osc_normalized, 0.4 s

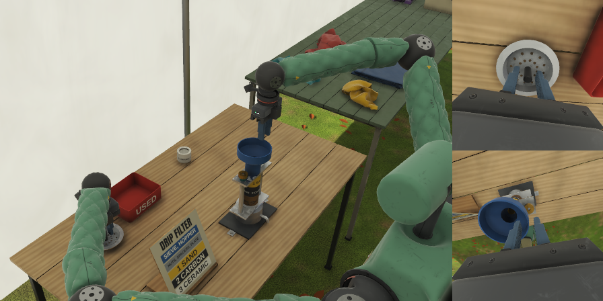R 643 -131 331, 0 0 -100, 16 -99 0, 26. L 887 353 27, 0 0 -100, 2 -100 0, 34. Base. Camera -121 862 1169, 55 -59 -59, -71 -70 4

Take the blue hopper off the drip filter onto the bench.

[0.003, -0.003, -0.153, 0.000, 0.000, 0.000, 0.53, 0.000, 0.001, 0.007, 0.000, 0.000, 0.000, 0.28, 0.000, 0.000, 0.000]
